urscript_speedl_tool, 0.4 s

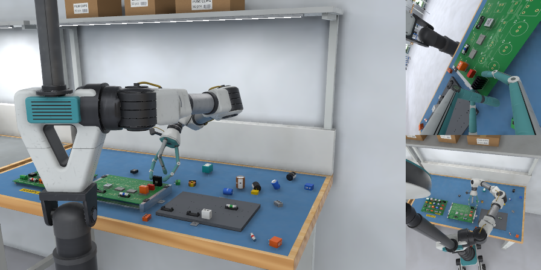R -188 525 1448, -30 70 -65, 30 71 63, 64, tips 0 53 154, 28 14 202, -28 14 201. Base. Camera 599, -1 25 97, 100 2 0

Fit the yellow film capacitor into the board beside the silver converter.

speedl(in_tool([-0.003, -0.014, -0.015, -0.01, 0.00, 0.00]), a=5)
rq_move(161)
set_thumb([0.000, 0.000, 0.000])
set_index([-0.009, 0.000, -0.004])
set_middle([0.005, 0.001, -0.004])
set_base([0.000, 0.000, 0.000])
